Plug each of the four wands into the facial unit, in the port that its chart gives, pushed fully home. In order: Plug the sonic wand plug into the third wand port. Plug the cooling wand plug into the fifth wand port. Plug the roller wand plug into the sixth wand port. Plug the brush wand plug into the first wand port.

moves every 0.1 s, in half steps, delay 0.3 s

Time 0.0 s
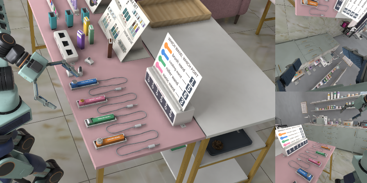C544 R461758511582553478548458577138e371719607

hold
B500499495
B500497483
B501494467
B501491452
B501489441
B500488435
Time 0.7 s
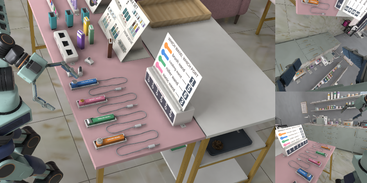C544 R460758507581553475551458575138e372719607

B500488433
B501488435
B501490444
B501492455
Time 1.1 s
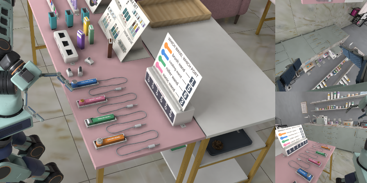C544 R454758490575553461564457564138e385719604

B500494469
B500497486
hold
hold
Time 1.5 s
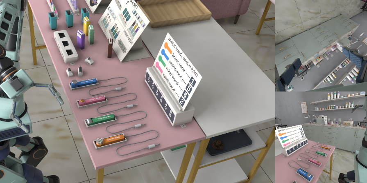C544 R446758476568553450573457554138e397719599

hold
hold
R515512509500484504500
R532526516499468512500
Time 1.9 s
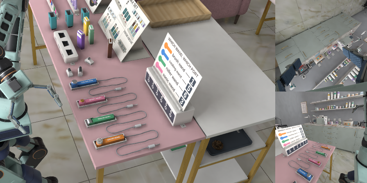C544 R445758475567553449574458553138e399719598

R545540521498452514500
R558548530496436515500
R563556541491424513500e476454396
R565558554485420511500e489462395
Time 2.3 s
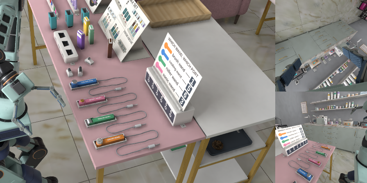C544 R449761476570556457569461561138e396716594

R564556567478416506500e499472403
R564552576473414499500e504480414
R558546583470418492500e505488429
R557542590468420488500
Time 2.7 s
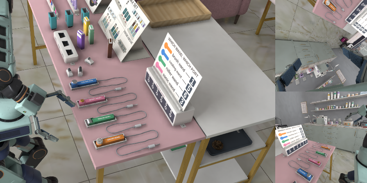C544 R464774487577563499523475594138e391706573

R555542591466424485500
R554544594464424479500
R554544594463424477500
R554546592462424476500
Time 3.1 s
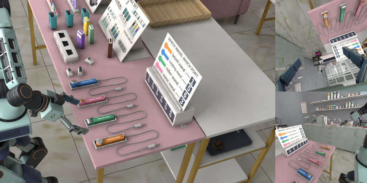C544 R478785506571563531461498592138e392703556

R555548589462426476500
R553550590462426476500
R554550592464426475500
R554552592463426473500
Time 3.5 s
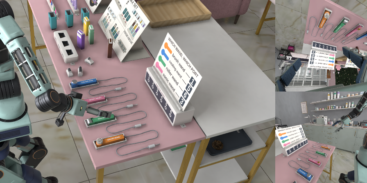C544 R490795526557564552419530551138e396703544

R554552592460428470500e556518454
R553552595460428470500
R548548590459430468500
R546546589456432467500
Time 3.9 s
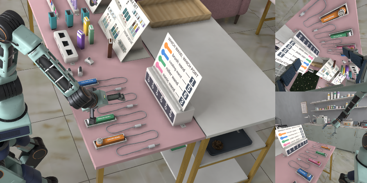C544 R500805544539570560414551497138e408705532

R540538585455436466500
R536534583453436465500
R533526580451436465500
R527520578451438465500
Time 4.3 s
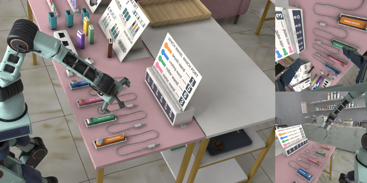C544 R512817568523582552451556433138e422710527

R517510569454442466500
R509500558458450471500
R505494544464458479500
R502492532471468485500
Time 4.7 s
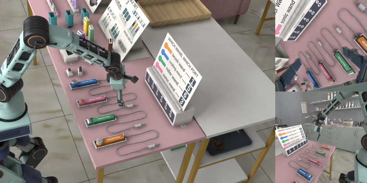C544 R519823586525592532505532405138e431712536

R500492520480480490500
R499494512489488494500
R500498504495496498500
hold
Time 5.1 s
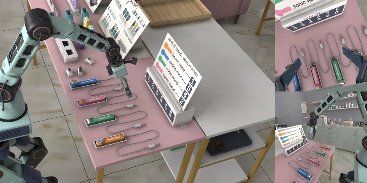C544 R519822595531594516536504407138e431712548

R498500501500500500500
hold
R500504500500500500460
R503524503500500500460
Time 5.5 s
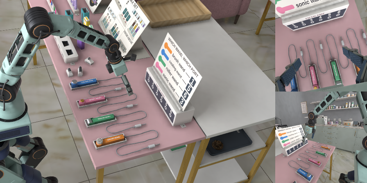C544 R519821596532594514539500408138e430711550

R507550506500500500460
R512574508500500500460
R513586509500502500460
R512580508499502498460
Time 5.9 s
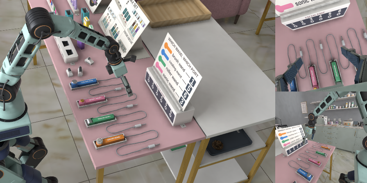C544 R519825597532594514539500408125e432712550

R510564507501500497460
R506542504502500499460
R504526500
R503512501
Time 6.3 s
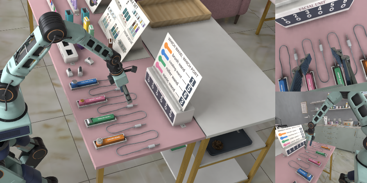C544 R522843598532594513539500408068e442718555

R500504500
hold
hold
R505516502
